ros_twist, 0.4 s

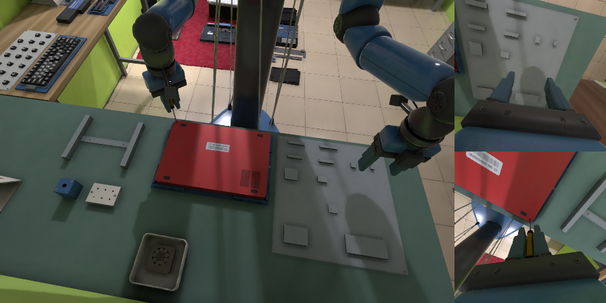R 345 -210 106, 0 0 -100, 64 -77 0, 18. L 473 337 136, 0 1 -100, 0 100 1, 63. Base. Camera 789 14 633, -51 -7 -86, -16 99 2

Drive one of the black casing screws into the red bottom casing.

right_twist: {linear: {x: -0.001, y: 0.000, z: 0.006}, angular: {x: 0.00, y: 0.00, z: 2.08}}
right_gripper: {position: 0.000}
left_twist: {linear: {x: 0.000, y: 0.000, z: 0.000}, angular: {x: 0.00, y: 0.00, z: 0.00}}
left_gripper: {position: 0.063}
cmd_vel: {linear: {x: 0.000, y: 0.000}, angular: {z: 0.000}}
